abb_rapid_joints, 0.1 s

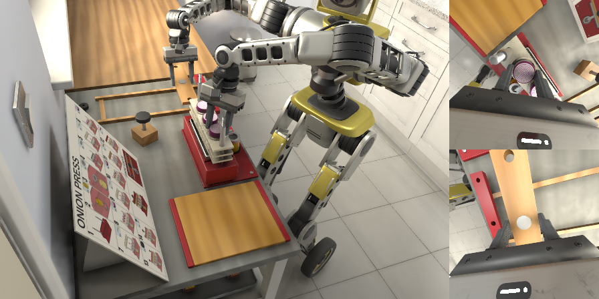R joints 113 108 -116 121 -86 81 -51, 291 -407 86, 11 23 -97, 91 -42 0, 55. L joints 120 -6 -117 84 -66 68 96, 432 -72 157, 18 5 -98, 28 -96 0, 43. Torso joints 371. Base. Camera 990 495 801, -54 -51 -67, -73 68 6
T_ROB_R: MoveAbsJ [113.2,107.8,-115.9,121.4,-86.4,81.0,-50.8], vmax, fine, tool0;
T_ROB_R: g_MoveTo 55.4;
T_ROB_L: MoveAbsJ [119.7,-5.7,-117.0,84.4,-66.3,67.7,96.2], vmax, fine, tool0;
T_ROB_L: g_MoveTo 43.5;
Set_torso [371.1];
Set_base [0.0,0.0,0.0];

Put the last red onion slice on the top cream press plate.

T_ROB_R: g_MoveTo 50.3;
T_ROB_L: MoveAbsJ [119.4,-5.8,-117.3,84.5,-66.7,67.2,96.4], vmax, fine, tool0;
T_ROB_L: g_MoveTo 41.3;
